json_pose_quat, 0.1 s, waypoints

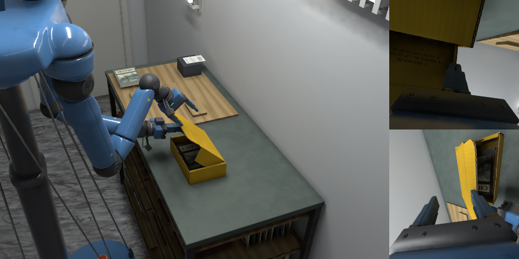R 493 -6 262, 64 0 -77, -77 0 -64, 72. L 496 107 126, 98 1 -22, -1 100 -2, 2. Base. Camera 22 -1282 1189, 30 75 -59, 93 -36 1
{"right": {"position": [0.493, -0.006, 0.262], "rotation": [0.240, -0.665, 0.665, -0.242], "gripper": 0.072}, "left": {"position": [0.496, 0.107, 0.126], "rotation": [0.626, -0.010, 0.780, -0.002], "gripper": 0.002}, "base": [0.000, 0.000, 0.000]}

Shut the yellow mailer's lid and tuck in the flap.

{"right": {"position": [0.483, -0.005, 0.244], "rotation": [0.241, -0.665, 0.664, -0.242]}, "left": {"position": [0.496, 0.107, 0.124], "rotation": [0.619, -0.011, 0.785, -0.005], "gripper": 0.000}}
